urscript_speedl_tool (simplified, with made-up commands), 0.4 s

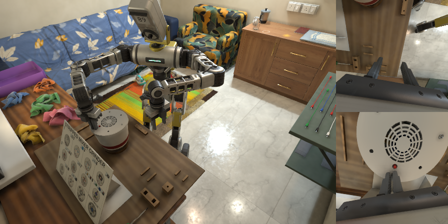R -402 711 697, 0 100 0, 95 0 -30, 7. L -67 683 678, 0 100 0, 75 0 66, 51. Base. Camera 927, -2 67 75, 100 3 0

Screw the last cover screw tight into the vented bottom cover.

right: speedl(in_tool([0.000, 0.000, 0.001, 0.01, -0.01, 2.14]), a=5)
right: rq_move(255)
left: speedl(in_tool([0.000, 0.000, 0.000, 0.00, 0.00, 0.00]), a=5)
left: rq_move(137)
set_base([0.000, 0.000, 0.000])
